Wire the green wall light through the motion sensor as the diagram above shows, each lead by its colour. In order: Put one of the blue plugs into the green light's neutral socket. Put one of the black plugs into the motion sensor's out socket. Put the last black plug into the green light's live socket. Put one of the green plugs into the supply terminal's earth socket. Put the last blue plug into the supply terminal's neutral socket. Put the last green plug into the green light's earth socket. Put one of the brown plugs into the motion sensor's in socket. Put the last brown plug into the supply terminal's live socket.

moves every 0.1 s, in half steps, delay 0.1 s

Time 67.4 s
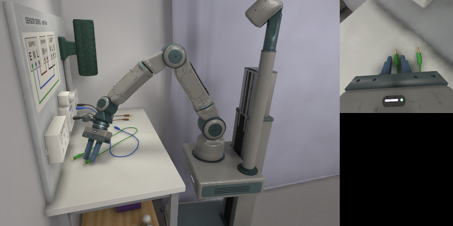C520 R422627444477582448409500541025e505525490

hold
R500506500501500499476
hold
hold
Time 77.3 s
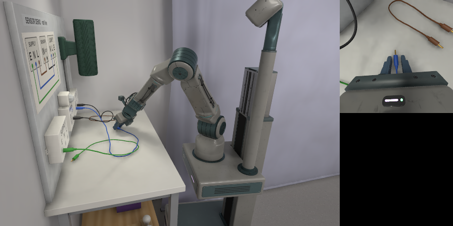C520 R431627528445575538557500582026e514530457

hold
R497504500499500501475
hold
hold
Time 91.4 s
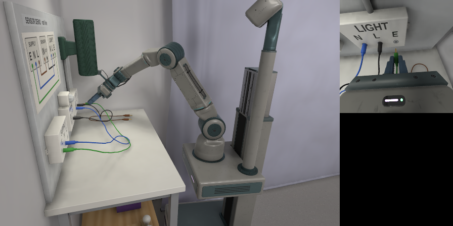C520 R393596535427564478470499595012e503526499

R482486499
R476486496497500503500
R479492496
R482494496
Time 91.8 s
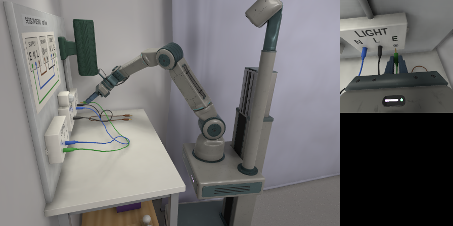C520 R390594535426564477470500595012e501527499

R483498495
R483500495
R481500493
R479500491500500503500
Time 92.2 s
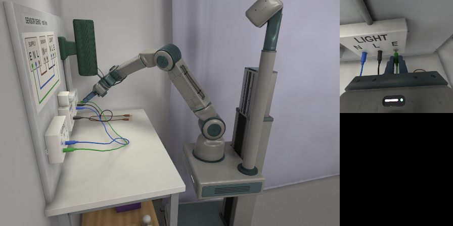C520 R387594534426563477470500595012e499528499

R474500489
R474500486499502504500
R469502484
R466502481
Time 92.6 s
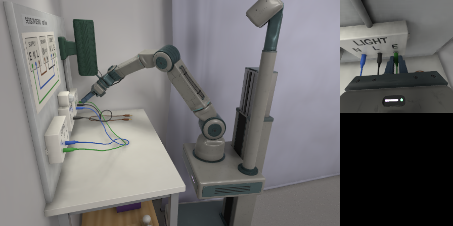C520 R385594534426563477471500596012e498530499

R467502482499498504500
R466502481
R468502481
R481502488
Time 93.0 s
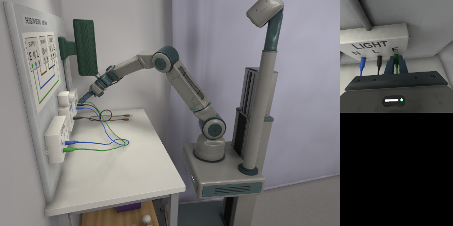C520 R383594533426563477471500596013e496531499

R490500493499500504500
hold
R490500493499500501500
R490500493
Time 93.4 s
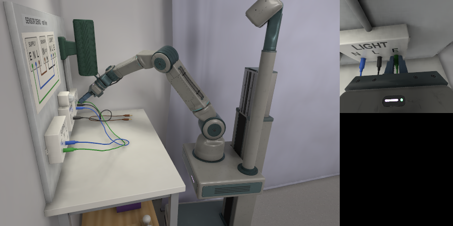C520 R382594533426563477471500596012e496530499

R490500493
hold
R491500495
R496500496
R499500501
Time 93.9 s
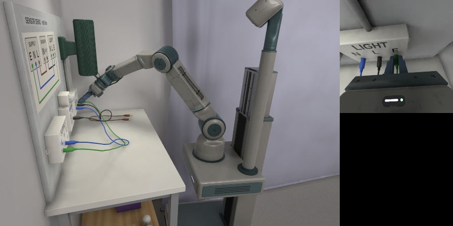C520 R382594533426563477471500596012e496530499

R502500504
R504500504
hold
hold
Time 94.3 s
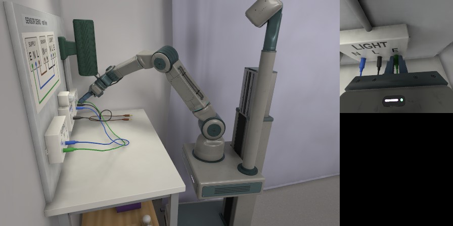C520 R382594533426562476470501595012e496530500

R501498501500500500513
R503496503500502500500
R517486505497504500500
R538474512494508500500
R570462520484514499500e554462496
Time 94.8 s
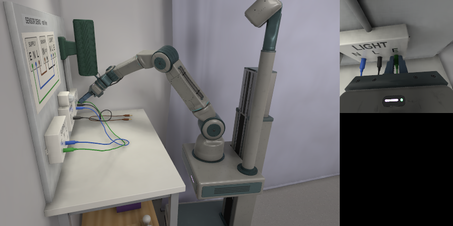C520 R383593533425562477472502596012e497530499

R602452526474522498500e574452498
R604466522463528495500
R594490515456530491500
R592492514455534490500
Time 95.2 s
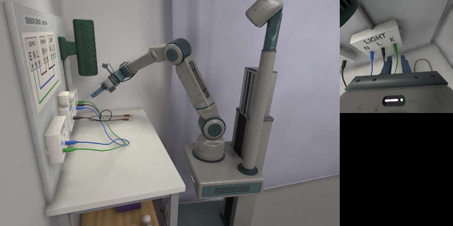C520 R400586538423559478488521597025e510522500

R587494511456536488500
R578498511459538485500
R575500511460538484500
R570498511464540482500
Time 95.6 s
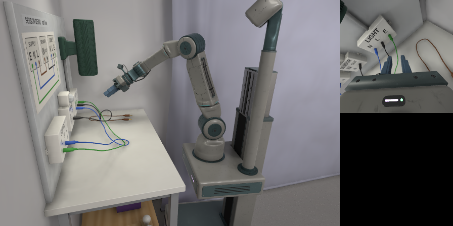C520 R417585540422559479514548586025e524516501

R565498513466542481500
R558500514470546479500
R553504517473548479500
R544506515475548479500
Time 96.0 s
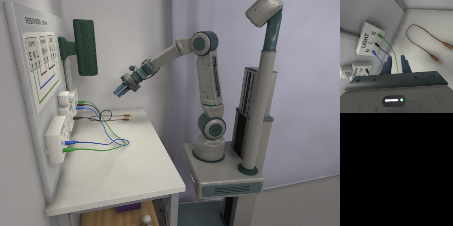C520 R430585543425566489544562565025e538512501

R539508515475548479500
R533512515478550479500
R527514515481552479500
R520514517484554479500
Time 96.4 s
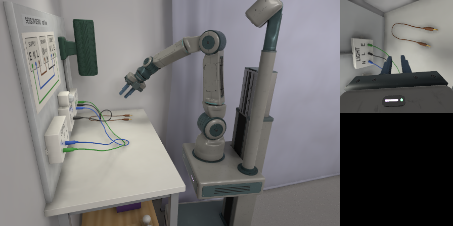C520 R438587546434575502570562536025e547511503

R516516518485554478500
R513520518485552478500
R512522517485552478500
R509522517485552478500
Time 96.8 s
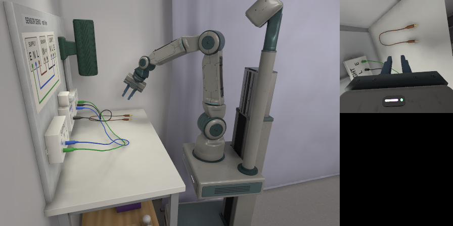C520 R441590549447583514584553506025e546511502

R507522515485554478500
R506524517487554479500
R505524515487554479500
R503524514485552481500e426518476
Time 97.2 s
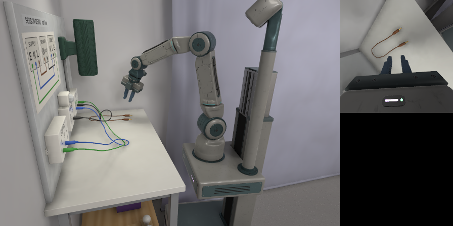C520 R442594552466592522587539469025e536513499

R499524513487554482500e420524476
R497526511488554480500
R496528513490554479500
R496528513490552479500
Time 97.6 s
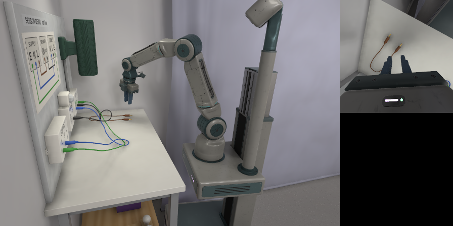C520 R442600555490597521571522433025e521517495

R495528511491552478500
R493530510494550475500
R490532510495550470500
R489534509498546468500
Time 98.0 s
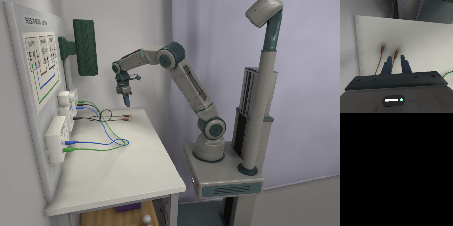C520 R441606557513598515545508411025e503526494

R489532509499544466500
R487530505501536467500
R490524504502528469500
R493518502504518476500
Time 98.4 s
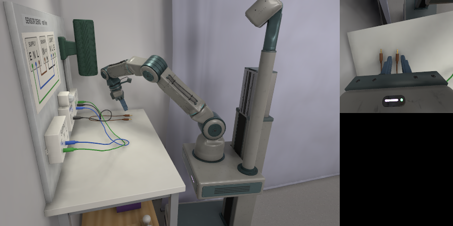C520 R439612558538592508518501402025e485541497

R494512500502512483500
R497506500500506492500
hold
hold
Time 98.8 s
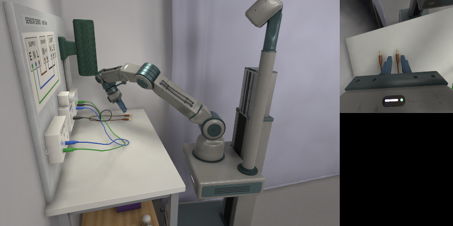C520 R438614559549587505511500401025e477550500

hold
hold
R501514499501502490500
R506532497502502480500
R503552497504502473500
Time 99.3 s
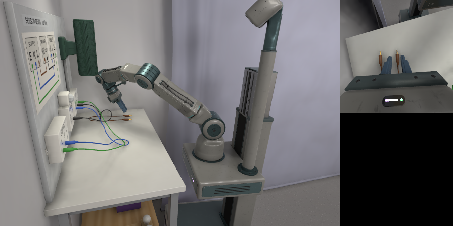C520 R438615559550586505511500401025e477551500

R503556497502502472500
R503548497502502477500
R503536500501500487500
R503518500501500496500
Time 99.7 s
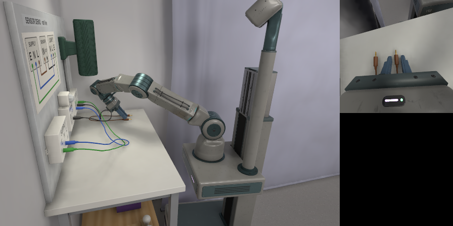C520 R439625558565576506509500400025e469563501

hold
hold
R500502500500500500475
hold
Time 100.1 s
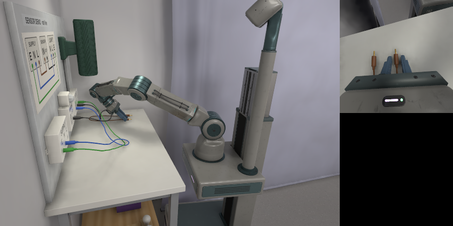C520 R439627558567574506509500400025e468564501

hold
hold
R500500503500498503500
R504488504499496510500
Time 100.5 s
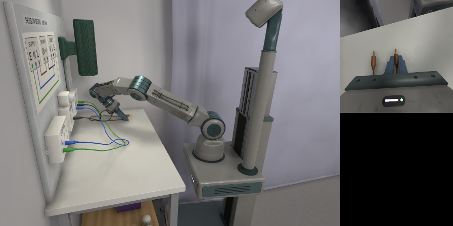C520 R439627558567574506509500400011e468565501

R510470504498490517500
R516452504495482526500
R517442500494470530500
R517438497492460528500
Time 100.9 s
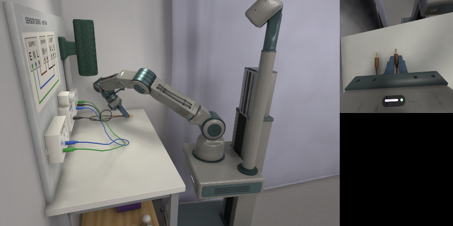C520 R441621559556582510518499402011e473555498

R514438488492452526500
R509446481491446519500
R507452476492442514500
R505460472492442509500
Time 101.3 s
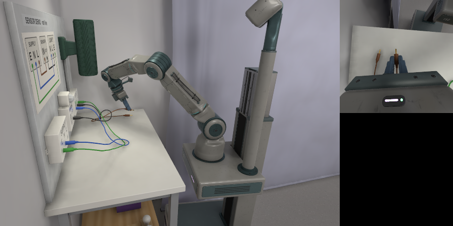C520 R444610556536591520550499414011e489537492

R504462467494442506500
R502466463497442503500
R499470460499440501500
R499474458497440500500
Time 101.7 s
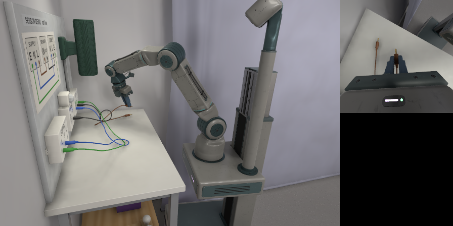C520 R444602549523593529580499441011e503526489

R500474456497442500500
R500476450500442500500
R500478448501442501500
R499480443501440501500
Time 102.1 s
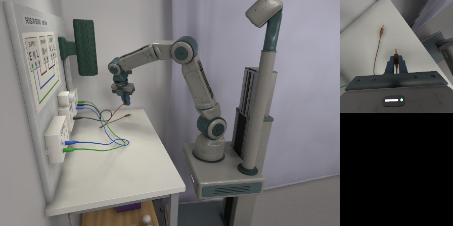C520 R444597540509593535598499478011e516519489

R499480441501440501500
R497482436503440500500
R496484435503442500500
R494486434503442503500
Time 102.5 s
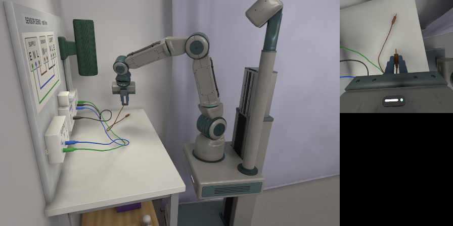C520 R443593528493592537598499519011e530514491

R493486432503442503500
R491488431503440503500
R489490428503440503500
R486492428502440504500
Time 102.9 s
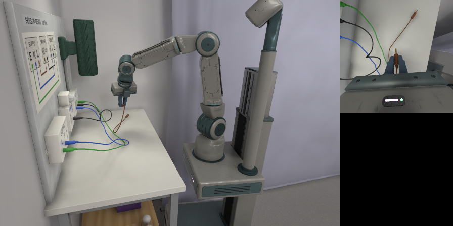C520 R442591514477591533582500557011e539512494

R483492425502442504500
R480492423503442506500
R477494423503442506500
R474496423502440507500
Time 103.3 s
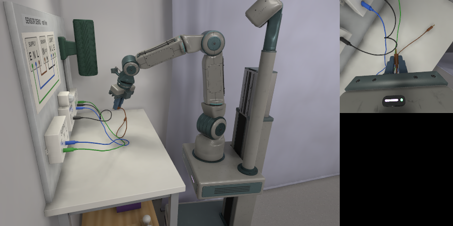C520 R439589501464590524557500582011e544511496

R470498424502440507500
R466500423502442510500
R457504423502444513500
R450510425500444517500
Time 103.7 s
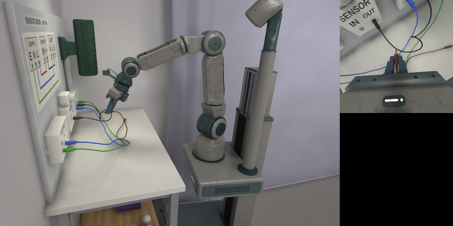C520 R432589484452587507515501599011e544512495

R443516429500446520500
R439520442498454523500
R440522456496464524500
R450520471496476521500
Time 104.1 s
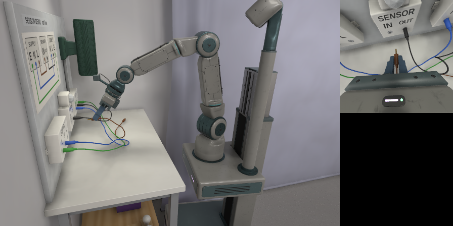C520 R421592470442580487480501598011e538513491

R464516482496484516500
R480510492497492509500
hold
hold
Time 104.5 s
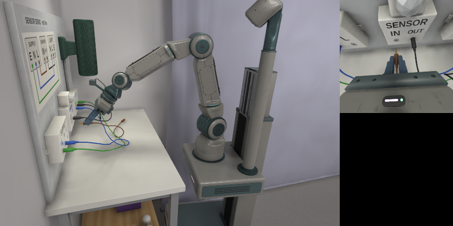C520 R414595467436574480470501595011e532514490

hold
hold
R492494500
R482490499
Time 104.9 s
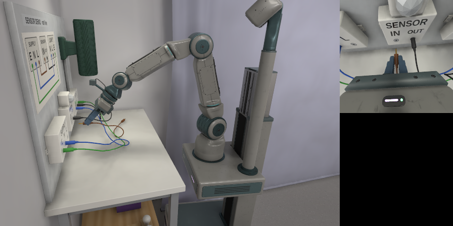C520 R414595467436574480470501595011e531514490

R476490499501500501500
R477494498
R482496496
R484498496
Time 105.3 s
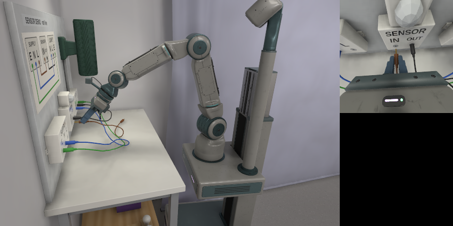C520 R410594467436574480470500595011e529515489

R483498495
R483500495
R481502493
R479498493
